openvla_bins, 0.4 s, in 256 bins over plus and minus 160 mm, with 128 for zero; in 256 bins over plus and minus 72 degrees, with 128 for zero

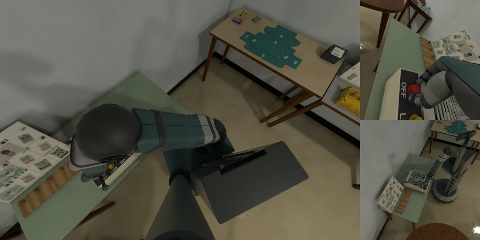R -426 294 640, 0 36 93, -97 24 -10, 15, tips 15 26 124, 15 68 126, 6 43 74. Base. Camera 1573, 0 -36 -93

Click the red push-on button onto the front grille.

128 128 128 128 128 128 20 128 130 128 129 120 128 128 128 128 128 128 128
